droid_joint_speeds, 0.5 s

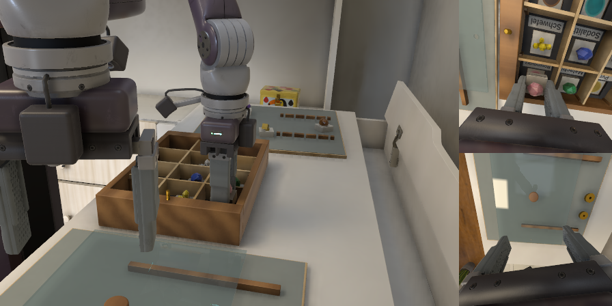R joints 46 46 17 96 0 21 28, 341 -480 172, 0 0 -100, 96 27 0, 94. L joints -47 63 42 39 -1 37 47, 387 -161 64, 0 1 -100, 0 100 1, 35. Torso joints 821. Base. Camera 519 -747 361, -19 91 -37, 98 22 2

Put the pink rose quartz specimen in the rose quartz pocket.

[0.00, 0.00, 0.00, 0.00, 0.00, 0.00, 0.00, 0.00, 0.00, 0.15, -0.06, -0.08, 0.00, -0.01, 0.00, 0.74, 0.000, 0.000, 0.000, 0.000]
